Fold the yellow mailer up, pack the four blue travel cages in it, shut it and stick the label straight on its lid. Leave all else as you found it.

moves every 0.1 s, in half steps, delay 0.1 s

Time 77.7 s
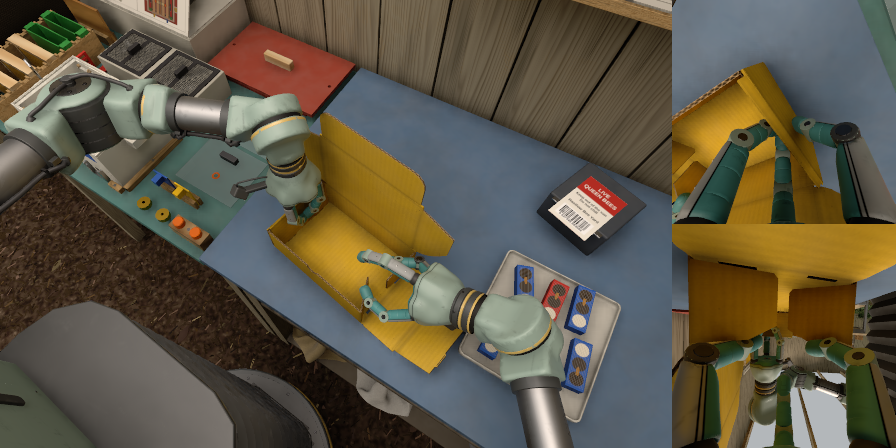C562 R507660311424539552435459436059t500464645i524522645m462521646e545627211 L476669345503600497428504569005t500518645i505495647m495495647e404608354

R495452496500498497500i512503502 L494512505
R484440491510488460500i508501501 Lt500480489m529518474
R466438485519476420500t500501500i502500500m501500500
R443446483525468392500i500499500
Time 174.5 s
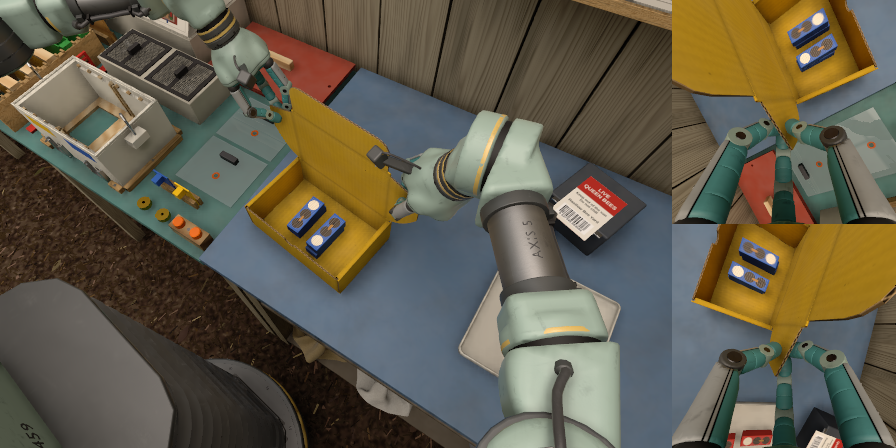C562 R521636331477590537575492566006t500488647i509506647m491506647e526577239 L468636378540590483440512421000t500510646i506496646m496496647e375586371

Ri496497500m505496499
Ri497498500m502498499
Rt500508496i491495494m510494493
Rt500515492i483491487m519489486
Rt500520489i477487481m524486480
hold
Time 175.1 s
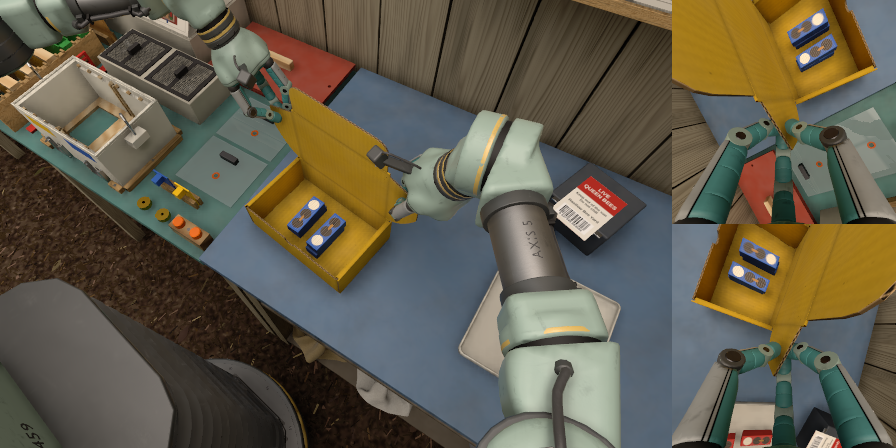C562 R521636331477590537575492566000t500489646i506503646m495503646e526577239 L468636378541590483440512421000t500509646i506496646m496496647e375586371

Rm523487482
Rt500517490i479488483
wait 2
R500500497498508503500 L495500496489480504500
R498502496496520509500 L493502492481462509500
R495502494491536516500 L488502489476446509500
R493502490490550520500 L488502486476442509500
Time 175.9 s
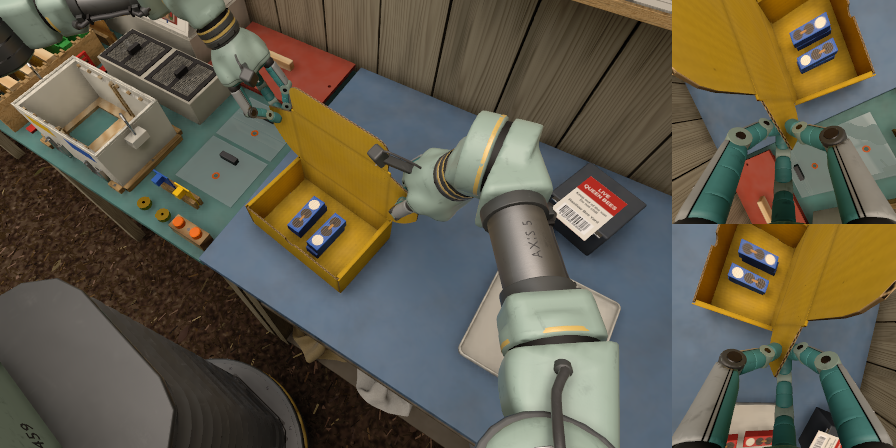C562 R521636331477590537577494563000t500490646i506503646m495503646e526577239 L468636378540590483447507416000t500509646i506496646m496496647e375587371

R487500488490556520500e503496490 L487500483477442508500
R483500485490556520500 L489502482480444507500
R480500487491554518500 L491500478481444506500
R478500489490554520500 L492500477479444505500
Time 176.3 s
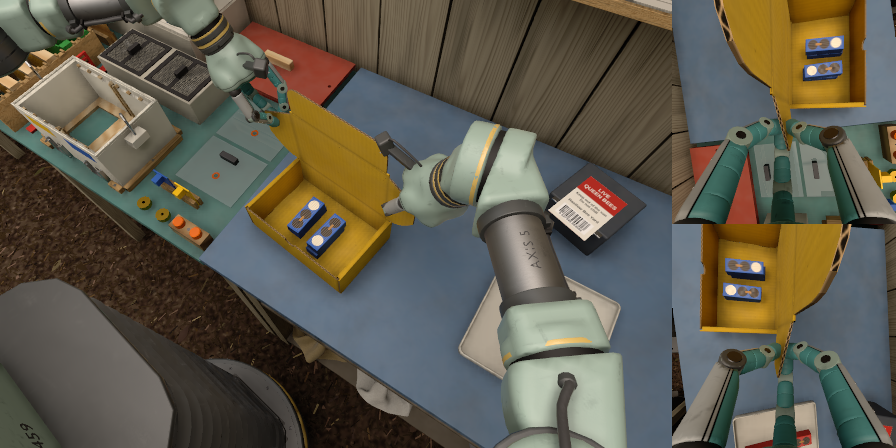C562 R520637330478590539593507537000t500490646i506502646m496505646e527576236 L466637376542590484478493403000t500509646i507498646m497494647e372588371

R476500492493556520500m521484482 L495500474478444503500
R473500493495558521500 L499500472478442503500
R471498496496560522500 L501500471478442503500
R468498499495558524500 L503500470476442502500
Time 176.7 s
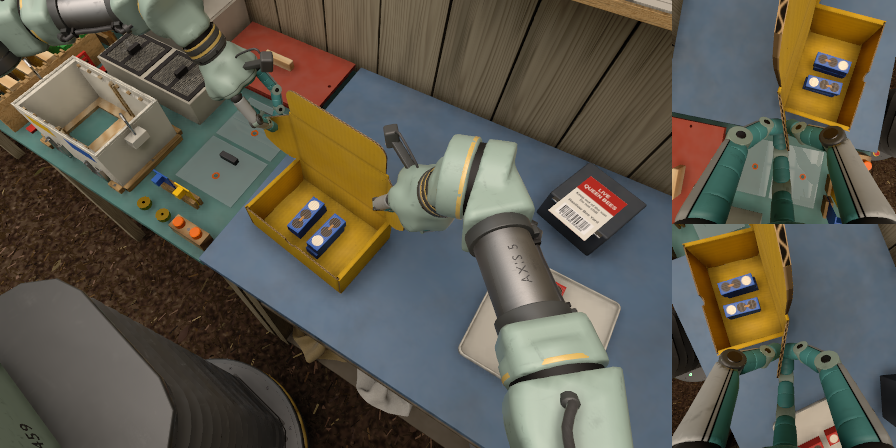C562 R517637328481589541598519505000t500490645i506502645m497505646e528576233 L465637373544589488511481402000t500509646i507498646m498494647e368589372

R469500502494556525500 L505500469476444502500
R466500505494556525500m521484482 L509500467474444501500
R465500507495554524500 L512502467477446501500t500482489
R462502507496554522500 L513502465476448499500
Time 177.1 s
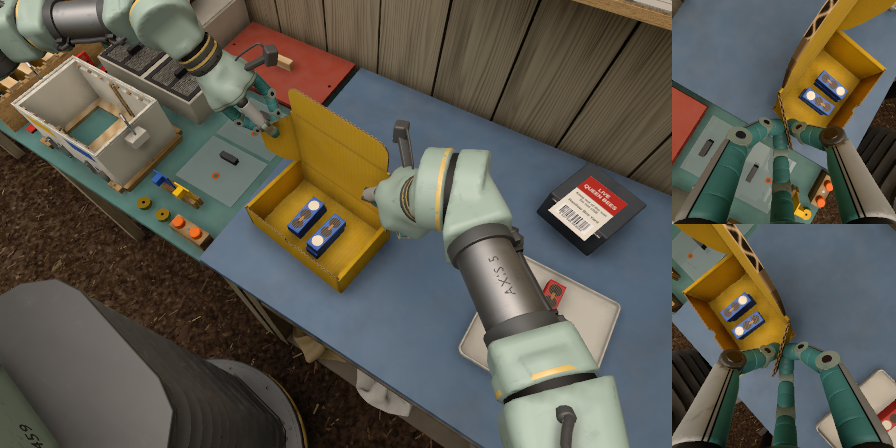C562 R513637328484588544590531471000t500489646i506503645m497506646e528575232 L465637369546588492544469415000t500509646i507497646m498494647e367591372

R464504505499550522500 L512504464478450499500
R464504505500544520500 L511506466478456499500
R472504504499528514500 L507504473486470499500
R482502504
